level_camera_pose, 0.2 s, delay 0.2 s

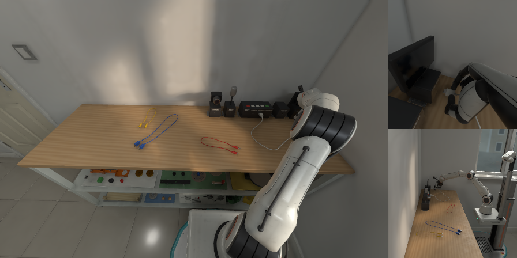R 705 577 656, 4 92 39, 100 0 -10, 4, tips 25 50 154, 28 86 156, 9 64 89, -14 61 79, -31 60 72. Base. Camera 614, 0 71 71, 100 0 0
R676644414504592539600500490004t500500500i500500500m500500500r500500500l500500500 B500500500

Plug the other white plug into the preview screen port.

R677644418504592540600499493000t503520490i501481490l501499500
